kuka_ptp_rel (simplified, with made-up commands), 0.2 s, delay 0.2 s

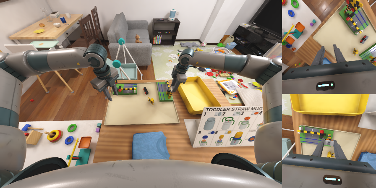R joints 85 47 -95 106 -96 82 -30, 588 -256 154, 1 1 -100, -100 -1 -1, 39. L joints 86 41 -84 129 -91 94 -37, 463 158 240, 0 0 -100, 81 -58 0, 39. Torso joints 720. Camera 130 -2 697, 60 -1 -80, -2 -100 0

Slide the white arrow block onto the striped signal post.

R: PTP_REL {A1 -0.12, A2 -0.12, A3 -0.72, A4 -0.22, A5 -0.29, A6 -0.76, A7 0.01}
R: GRIP(0.0)
L: PTP_REL {A1 -0.09, A2 0.00, A3 -0.06, A4 0.00, A5 -0.13, A6 -0.05, A7 -0.01}
SET_torso({t1 1.0})
